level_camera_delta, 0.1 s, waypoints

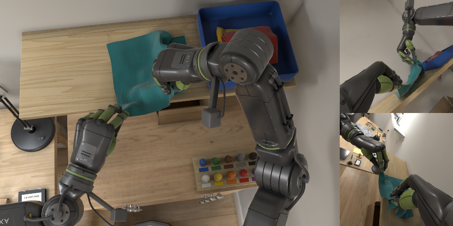R 8 581 256, -3 100 8, -95 -5 32, 0, tips 14 38 125, 25 48 125, 7 52 126, -10 43 56, -22 42 51. L -98 612 202, 32 55 77, -18 84 -52, 0, tips 15 -42 126, 24 -51 126, 5 -50 127, -10 -43 56, -22 -42 51. Base. Camera 1044, 1 95 32, 100 -1 0

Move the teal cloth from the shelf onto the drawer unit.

R488490474507501500500t502514496i498495498m499495497r500500500l501499501 L483482486499501500500t502480493i497510496m500509495r500500500l500500500 B499500500
